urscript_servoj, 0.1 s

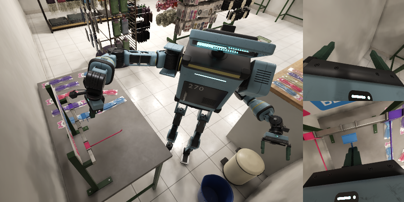R joints 119 63 -89 82 80 -97 -126, 529 -506 356, 20 -20 -96, -61 -79 4, 3. L joints -26 6 49 129 -94 43 -65, 277 481 142, 96 -2 -28, -8 -98 -19, 110. Torso joints 488. Base. Camera 896 -108 996, -65 -18 -74, -33 94 5
servoj([2.0826, 1.1076, -1.5570, 1.4391, 1.3972, -1.6988, -2.1962]) # right
rq_move(248) # right
servoj([-0.4620, 0.0987, 0.8618, 2.2455, -1.6439, 0.7442, -1.1429]) # left
rq_move(0) # left
set_torso([0.488])
set_base([0.000, 0.000, 0.0000])

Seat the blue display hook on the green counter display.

servoj([2.0770, 1.1022, -1.5582, 1.4223, 1.3936, -1.6904, -2.2063]) # right
rq_move(255) # right
set_base([0.000, 0.000, 0.0001])
